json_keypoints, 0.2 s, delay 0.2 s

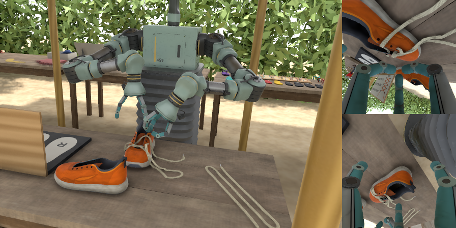R 356 -83 128, 5 7 -100, -39 92 4, 142, tips 0 -82 146, 71 41 146, -71 40 147. L 516 30 121, 16 -56 -81, 22 82 -52, 14, tips 0 15 133, 13 -8 132, -13 -7 133. Base. Camera 1478 313 535, -93 -19 -32, -22 97 5
{"right": {"points": [349.4, -91.3, 248.0, 387.2, -157.5, 124.9, 324.3, -8.3, 132.0], "thumb": [0.0, -81.8, 146.2], "index": [71.2, 40.8, 146.4], "middle": [-70.8, 40.1, 146.9]}, "left": {"points": [496.6, 97.8, 218.0, 519.6, 44.5, 111.6, 512.0, 16.4, 129.5], "thumb": [0.0, 15.1, 132.7], "index": [13.3, -7.8, 132.3], "middle": [-12.9, -7.1, 132.8]}, "base": [0.0, 0.0, 0.000]}

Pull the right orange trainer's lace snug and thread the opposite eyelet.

{"right": {"points": [349.4, -91.2, 248.0, 387.3, -157.4, 124.9, 324.4, -8.2, 132.0], "thumb": [0.0, -81.7, 146.3], "index": [71.2, 41.2, 145.9], "middle": [-71.0, 40.1, 147.3]}, "left": {"points": [497.7, 98.4, 224.2, 520.7, 45.9, 117.2, 512.5, 15.9, 136.4], "thumb": [0.0, 17.2, 132.7], "index": [14.9, -8.8, 132.3], "middle": [-15.0, -8.6, 132.9]}, "base": [-0.2, 0.0, 0.000]}
